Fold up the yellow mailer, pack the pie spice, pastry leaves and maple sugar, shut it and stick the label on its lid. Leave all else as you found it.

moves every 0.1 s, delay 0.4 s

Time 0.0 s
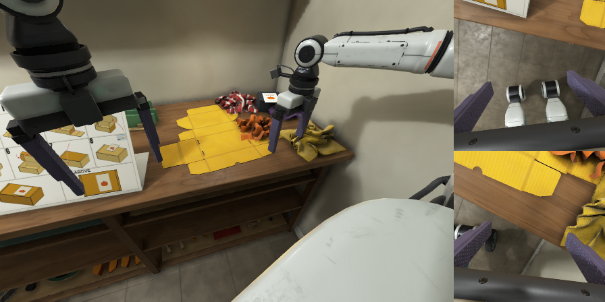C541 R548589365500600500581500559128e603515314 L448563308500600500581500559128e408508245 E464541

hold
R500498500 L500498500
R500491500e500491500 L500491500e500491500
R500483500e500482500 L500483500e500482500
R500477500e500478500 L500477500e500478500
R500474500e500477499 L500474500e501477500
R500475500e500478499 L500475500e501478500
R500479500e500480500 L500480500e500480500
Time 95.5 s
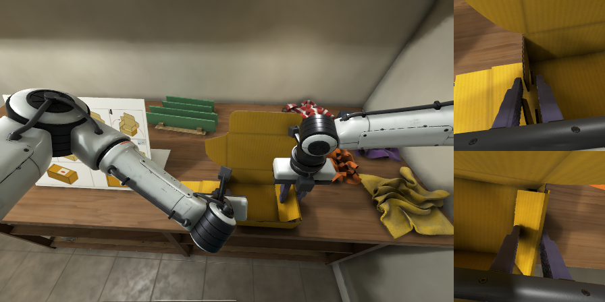C549 R546624310507600500600493494032e608530287 L495628318503577564600501494024e431544303 E500549

L500500500500500500497
hold
L500500500500500500497
hold
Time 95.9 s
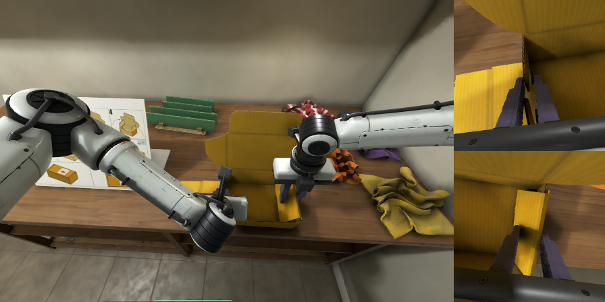C549 R546624310507600500600493494032e608530287 L495628318503577564600501494018e431544303 E500549

L500500500500500500497
hold
L500500500500500500497
hold
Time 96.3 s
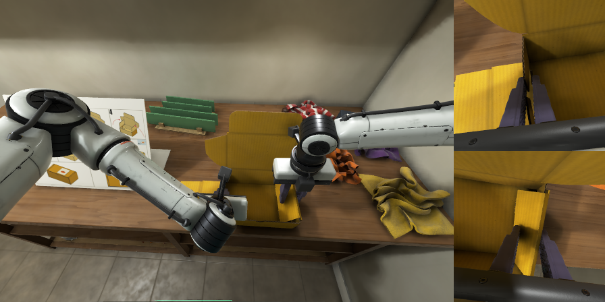C549 R546624310507600500600493494032e608530287 L495628318503577564600501494012e431544303 E500549

hold
L499501500
L499503501
L500506501
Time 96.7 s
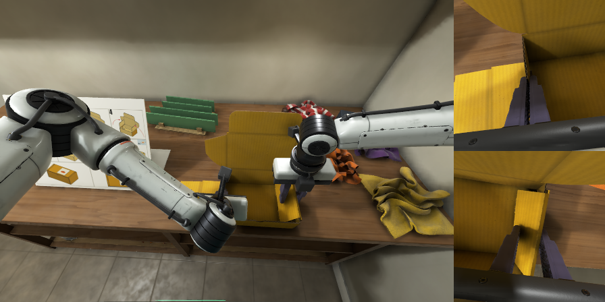C549 R546624310507600500600493494031e608530287 L495628318503577564600500494003e431544303 E500549

L500510502
L499512502500500500506
L499511502
hold
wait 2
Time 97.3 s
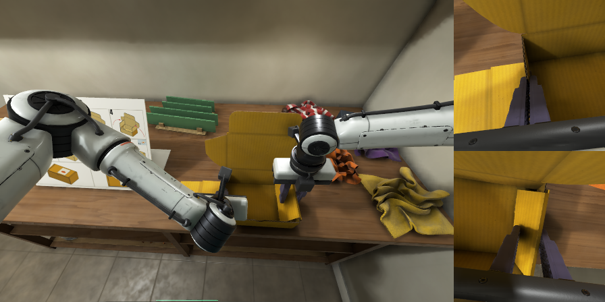C549 R546624310507600500600493494031e608530288 L496628319504576564600500494003e431545304 E500549

hold
hold
L499504500500500501523
hold
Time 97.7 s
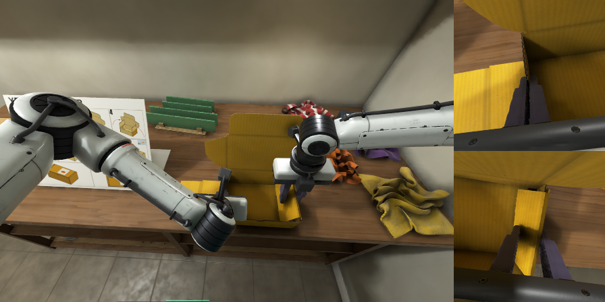C549 R546624310507600500600493494031e608530287 L496630319504577564600500494003e431545303 E500549

hold
L500500500
L499496500502500499500
L499488500506500499500
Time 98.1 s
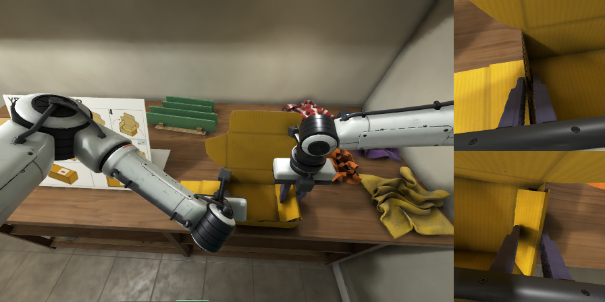C549 R546624310507600500600493494032e608530287 L495631319503577564600501494024e431546303 E500549

L499484500509500500500
L500487500509500500500e510498501
L501492500507500499500
L501497500
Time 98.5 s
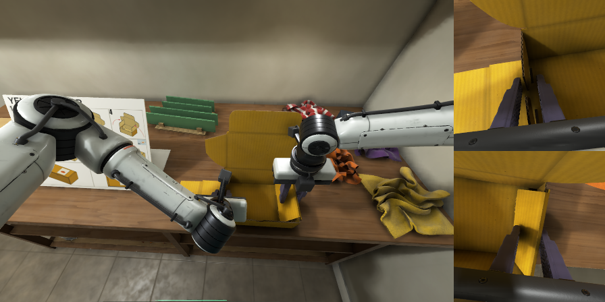C549 R546624310507600500600493494032e608530287 L495630319503576565600500494026e431546303 E500549

hold
hold
L500500500500500500474
hold
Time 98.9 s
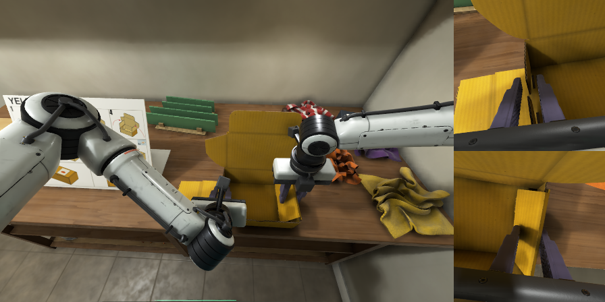C549 R546624310507600500600493494032e608530287 L495625319504567574600500494026e434546303 E500549

hold
hold
hold
hold
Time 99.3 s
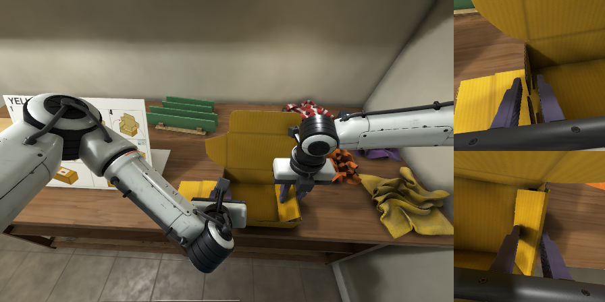C549 R546624310507600500600493494032e608530287 L495625319504567574600500494024e435546303 E500549

L499503500
R501500500 L499508501
L499513501
L498518502
L498522502
L497522502
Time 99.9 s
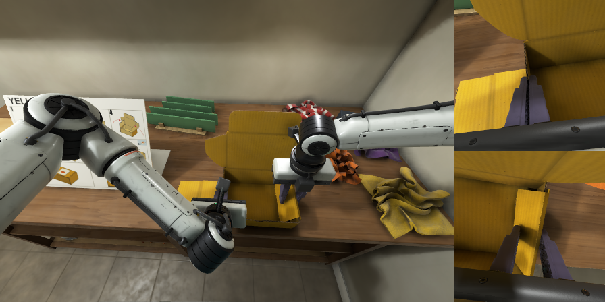C549 R546624310507600500600493494032e608530287 L495625319504567574600500494003e435546303 E500549

L497520502
L497520502500500501500
L497517502e505508499
Le505505499
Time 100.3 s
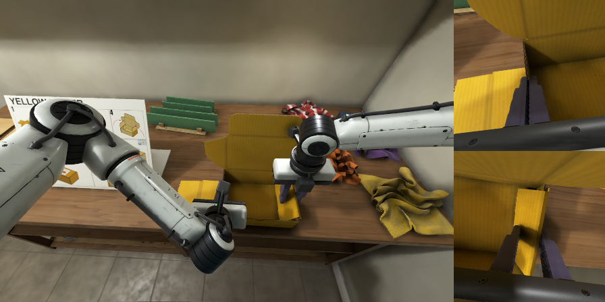C549 R546624310507600500600493494031e608530288 L496627320504566575600500494002e435548304 E500549

hold
L497510499
L497512497
L497513497
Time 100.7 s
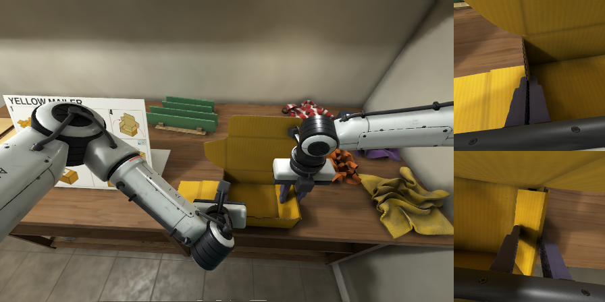C549 R546624310507600500600493494031e608530287 L496630320504568574600500494003e435549303 E500549

hold
hold
hold
R499508502500500501500 L497511496
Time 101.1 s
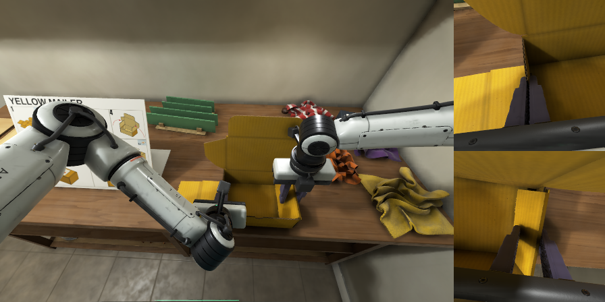C549 R546624310507600500600493494031e608530288 L495630320504567574600500494003e435549303 E500549

R498516503 L497511495
R499519502500500501500
R499516501500500501490 L497511494
R500509501500500499468
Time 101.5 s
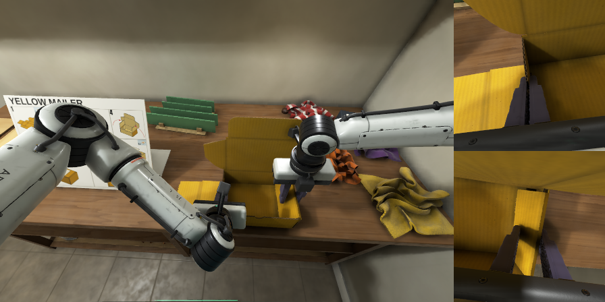C549 R546624310507600500600493494031e608530288 L495631320504567574600500495003e435550303 E500549

R501502501500500498500
R500499500
R499500500
R502502500
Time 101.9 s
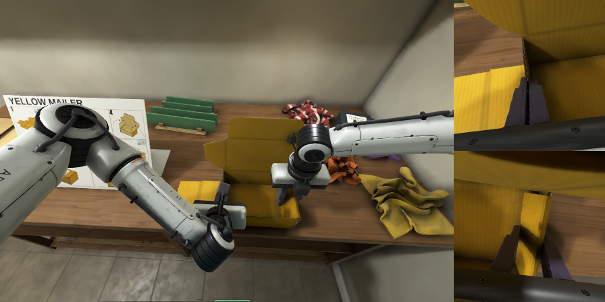C549 R546631311505600500600495494031e607534288 L495631320504567574600500495003e435550303 E500549

R504502500
hold
hold
R506500500499501492500
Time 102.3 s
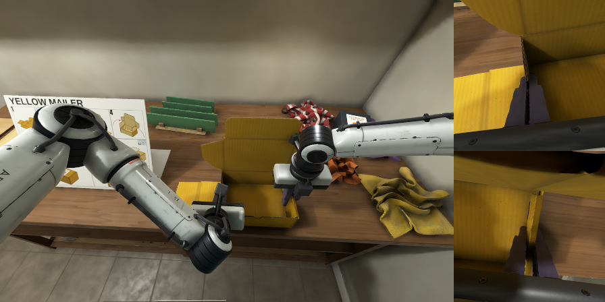C549 R547631311504600500600496495009e609534287 L494631320504567574600499495003e434550303 E500549

R507499500499501489500
R509501500499501484500
R510504500499501482500
R509506500499501485500
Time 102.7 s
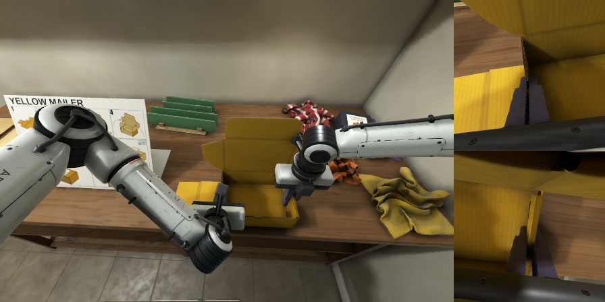C549 R547631311503600500600497495008e609534287 L495631320504567574600499495003e435550303 E500549

R507507500
R507507500
R506507500499501492500
hold
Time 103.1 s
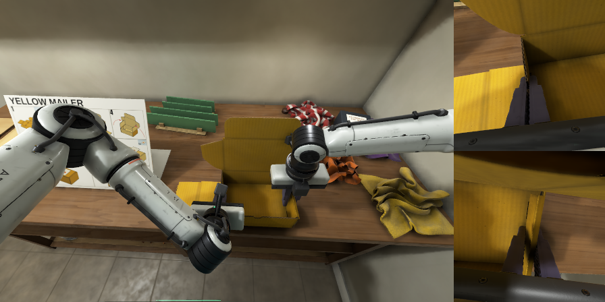C549 R548630311514599500599486495014e605534290 L495631320505567574600499495003e435550303 E500549

hold
hold
R506506500499501493518
hold
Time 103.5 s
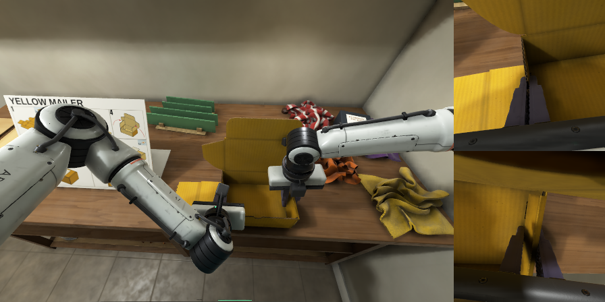C549 R548632311516599500599484495017e603534292 L495631320504567575600500495003e435550303 E500549

hold
hold
hold
hold
R500494501500500502500
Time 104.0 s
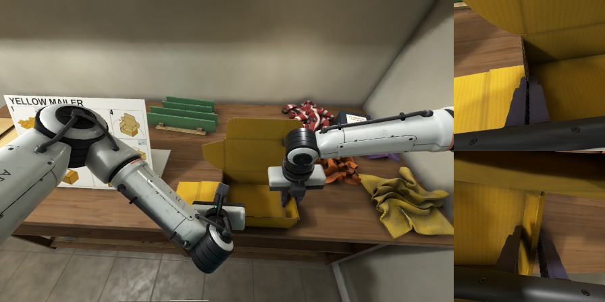C549 R549632311519598499598481494035e603534292 L495631320504567574600500495003e435550303 E500549

R497479501501500510500
R495474501501500512497
R498485501
R500496501500500501500
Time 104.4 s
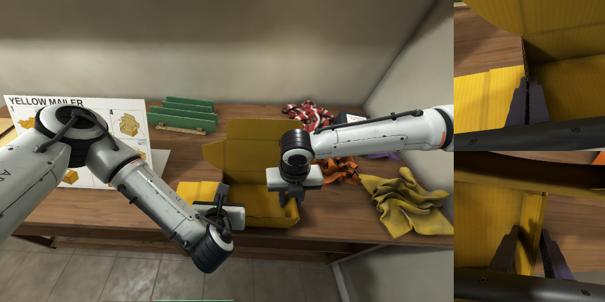C549 R549632310521598499598479494036e600534293 L495631320504567574600500495003e435550303 E500549

R500500501
hold
hold
hold
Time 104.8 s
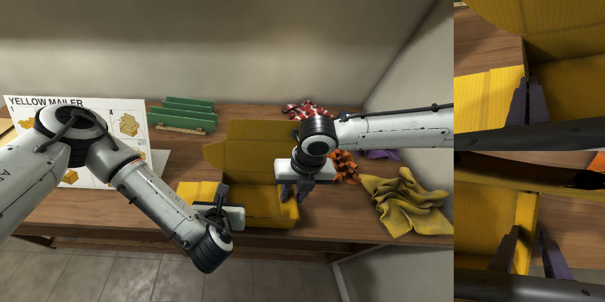C549 R548625311509600500599491494034e608532287 L495631320504567574600500495003e435550303 E500549

R505497500500500498500
R508494500499500497528
R506495500499500497500
hold
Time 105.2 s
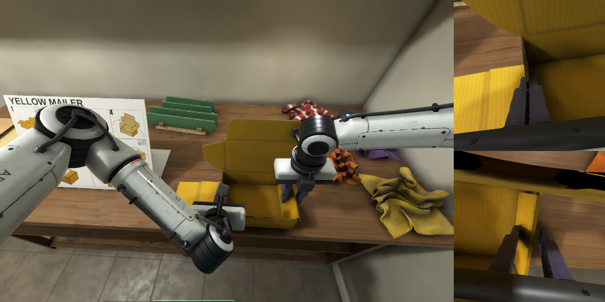C549 R548624311509600500599491494033e608531287 L495631320504567574600500495003e435550303 E500549

hold
hold
hold
R501500500500497500500e499496500
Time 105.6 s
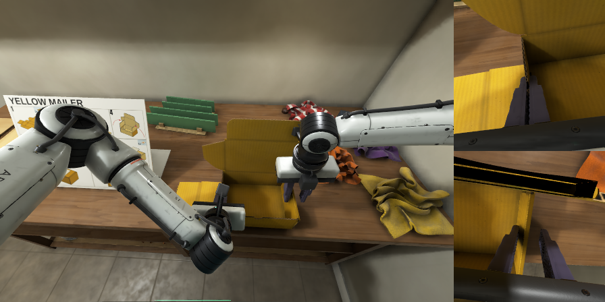C549 R550623310512599499599488495046e608530287 L495631320504567574600500495003e435550303 E500549

R502498502500485498500e498493501
R503495503500472496500
R502493504501466493500
R499493505503464491500
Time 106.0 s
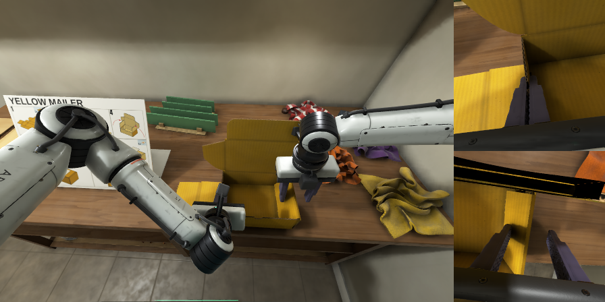C549 R550622310512599499599488495061e608530287 L495631320504567574600500495003e435550303 E500549

R496493506505464490500e486490509
R494493506506465490500e487488508
R493494505507466491500e489490506
R493496503508466492500e493492503
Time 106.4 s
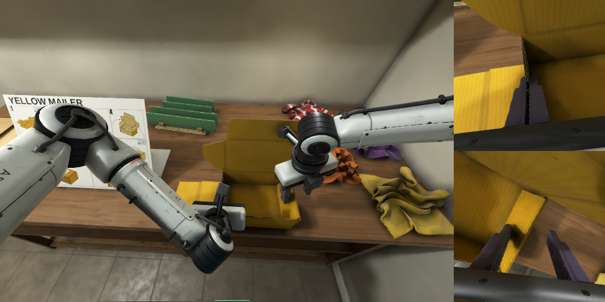C549 R550620312518598507592481535062e606527288 L495631319504567574600500494003e435550303 E500549

R493499499508466494500e500494499
R494501495507469496500
R499502495504482498500
R502503497501494499500
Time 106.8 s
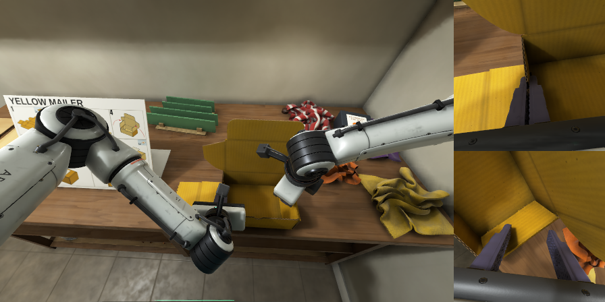C549 R547617314522593528558464573061e601523291 L495631319504567574600500495003e435550303 E500549

R503503499
hold
hold
R503502499
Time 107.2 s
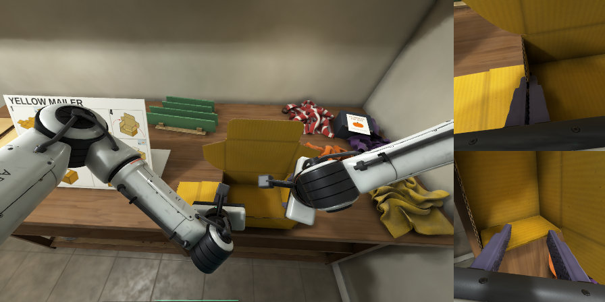C549 R545617312513589543528455585061e602522290 L495631320504567574600500495003e435550303 E500549

R503503499
R504504499
R504504500 L499509497
hold
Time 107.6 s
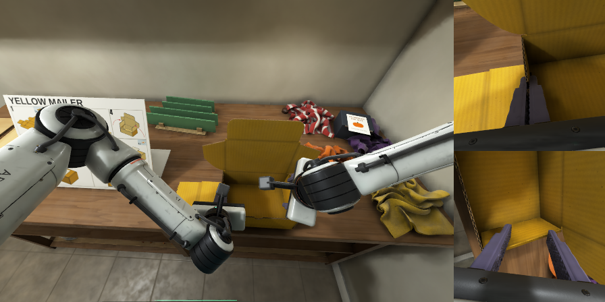C549 R545617312513589543528455585061e603522290 L495631319504567574600500495003e435550303 E500549

R504503500
hold
hold
R504506499
R505510499
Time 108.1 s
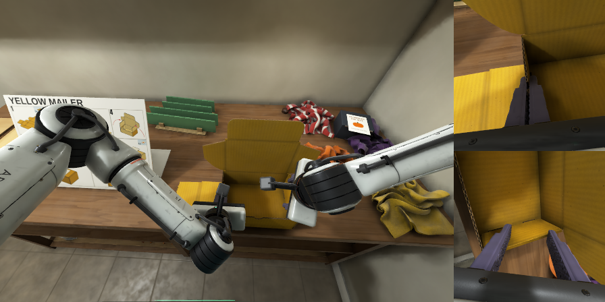C549 R545618312513590543528456585061e603522290 L495631320504567574600500495003e435550303 E500549

R506512498
R506514497
R506516496
R507518495e504514500
hold
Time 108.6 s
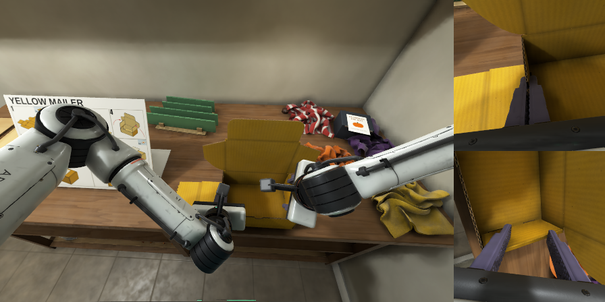C549 R545618312512589544528455585061e603523290 L495631320504567574600500495003e435550303 E500549

hold
R507517495
hold
R507515495
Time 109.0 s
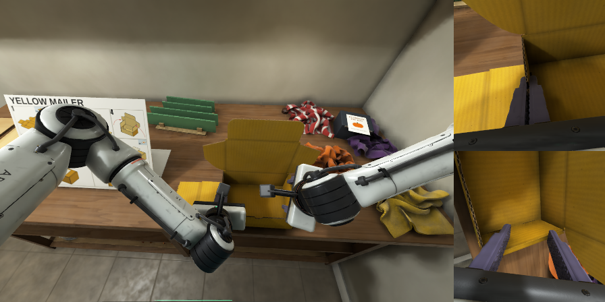C548 R546619312513587547526451583063e603526291 L495631320504567574600500495003e436550303 E500549

R504508495
R500500496
R495495496
R490492498
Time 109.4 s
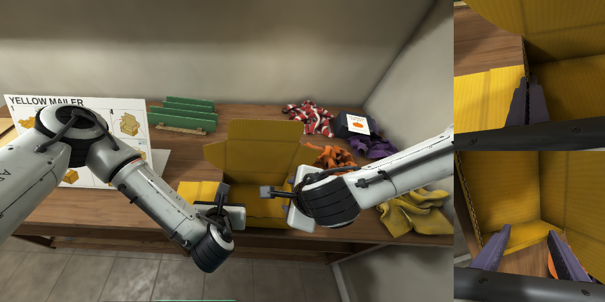C548 R546619312513587548526450583063e603526291 L495631320504567574600500495003e436550303 E500549

R492494501
hold
hold
hold
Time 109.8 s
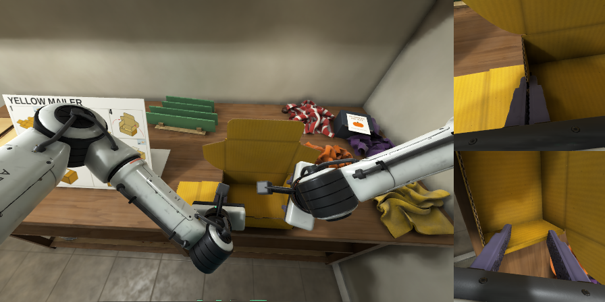C549 R544617311514589543527455585061e602525291 L495631319504567574600500494003e435550303 E500549

R504504501
R508507502500501500500 L499508497
R507511501 L499505499
R503513499 L499502500501500501537
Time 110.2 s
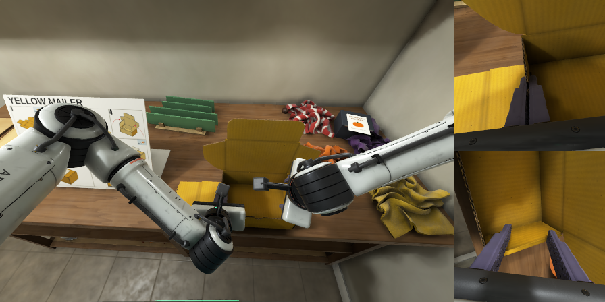C549 R542616311514590542528455585061e600524292 L495631319504567574600500494003e435550303 E500549

R501511498499500500500 L499501500
hold
hold
L501500501500500500500
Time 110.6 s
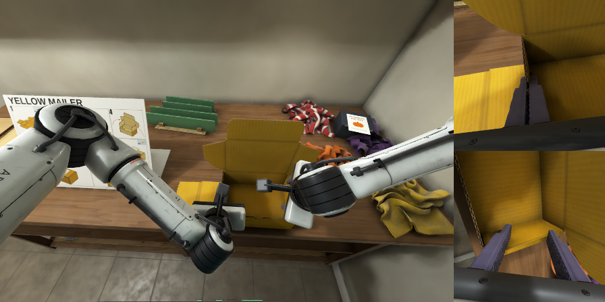C549 R545619312514589543528455584062e602525291 L495631320504567574600500494003e435550303 E500549

hold
L500499500
L500491492496500500500e500490501
L499483486493500500500
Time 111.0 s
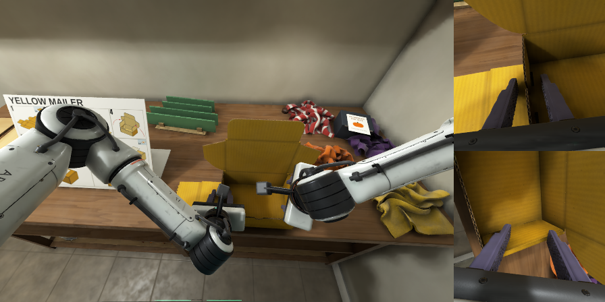C549 R545619312515588545528453584062e602526292 L495631319504567574600501494040e435550303 E500549

L500487490
L500496497498500501500
hold
L500501501500500500500
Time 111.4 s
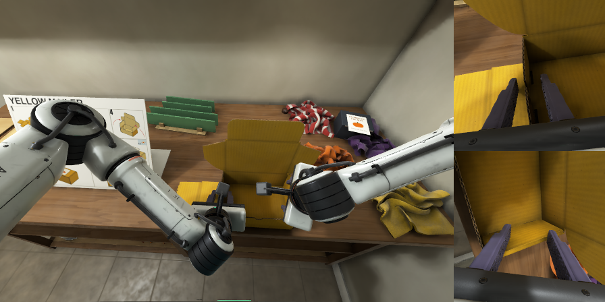C549 R545619312515588545528453584062e601526292 L495628317504570572600500494040e435549303 E500549

hold
hold
hold
hold
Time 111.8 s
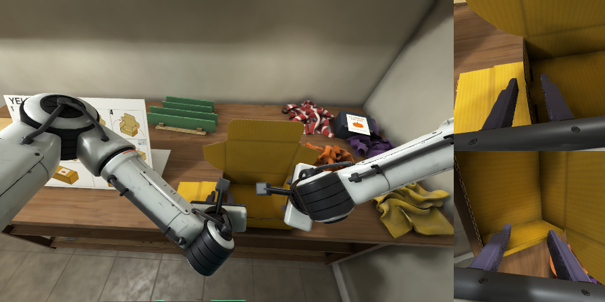C549 R545619312515588545528453584062e601526292 L495626315503572570600501494040e434546304 E500549

L501502501
hold
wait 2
L500485499496500500485
L497469498491500501461
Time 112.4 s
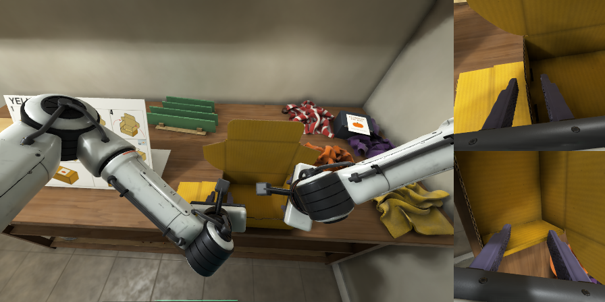C549 R545619312515588545528453584062e601526292 L495626315504572570600500494040e434546304 E500549

Re502502499 L487464499485500501500e466463497
L475469500480500502500
L461483502474500502500
L450498502468499502500
L446505502465499502500
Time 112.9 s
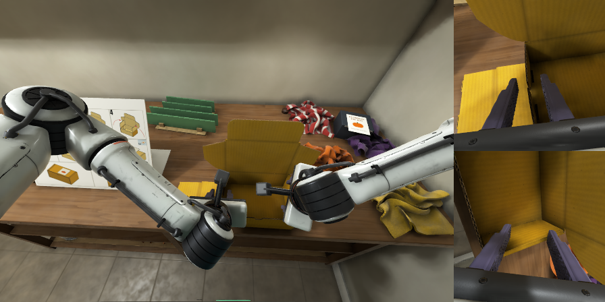C549 R545619312515588545528453584062e601526292 L494619314503576565600501494040e430541304 E500549

L448508502466500502500
L455520502478500501500
L461533503e478514485
L468538502e482515487
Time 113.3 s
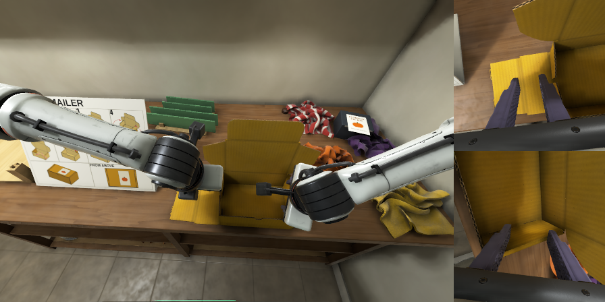C549 R545619312515588545528453584062e601526292 L475611314500597526600501495012e399529293 E500549

L477535502e489513491
L489529501
L498523501
L502516501
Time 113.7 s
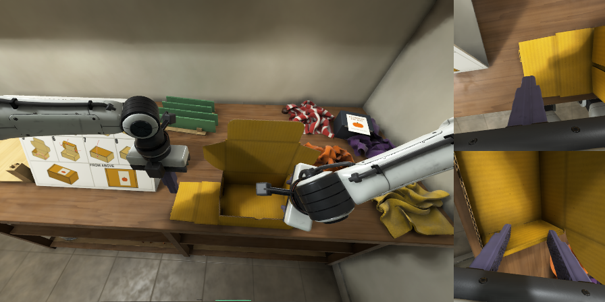C549 R545619312515588545528453584062e601526292 L458620315500600500600500495000e391533287 E500549

L504510501
L506505501
L509502500
L509500500
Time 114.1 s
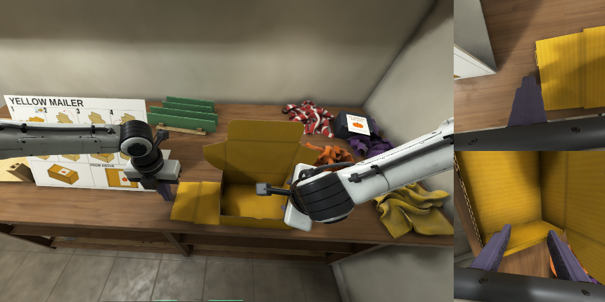C549 R545619312515588545528453584062e601526292 L451632315499600500600501494000e388539285 E500549

L506497500
L503491501
L504486501
L505482501
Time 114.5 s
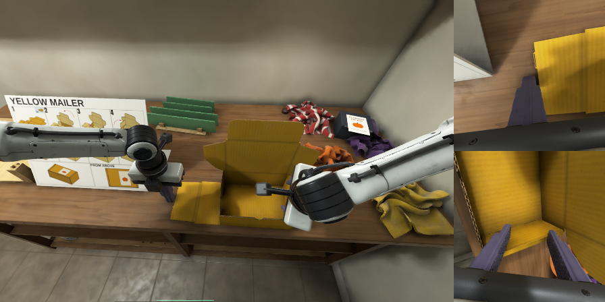C549 R545619312515588545528453583062e601526292 L453634316498600501600502494000e390540287 E500549

L507478501
L510476500
L512477500e504486503
L514481500
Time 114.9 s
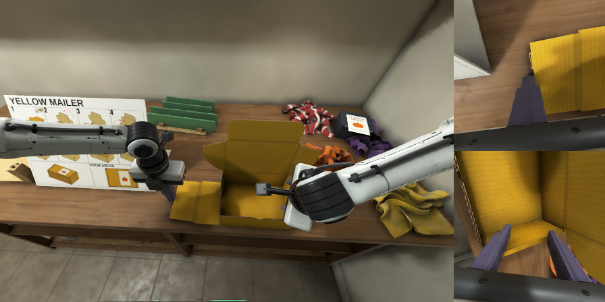C549 R545619312515588545528453584062e601526292 L454631315499600500600501494000e390539287 E500549

L516486500
L516490500
L512495500500501498500
L492506502499501493500
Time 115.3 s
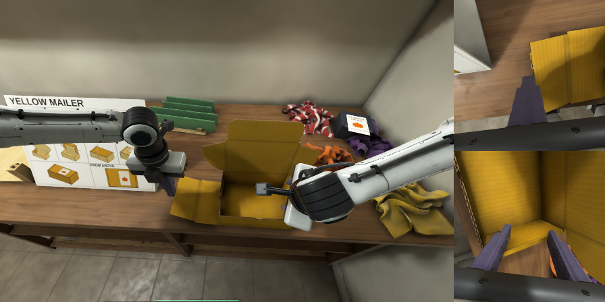C549 R545619312515588545528453584062e601526292 L457622315499600500600501495000e391534288 E500549

L472519503499500488500
L473532503499500486500
L485537502499500487500
L494525501
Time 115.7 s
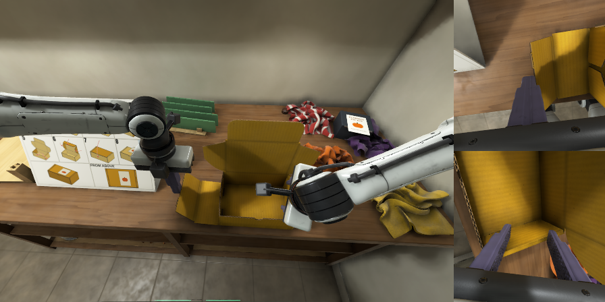C549 R545620312515588545528453584062e601526292 L462617315499600501600501494000e394532290 E500549

L498508501500500498500
hold
hold
L503507500
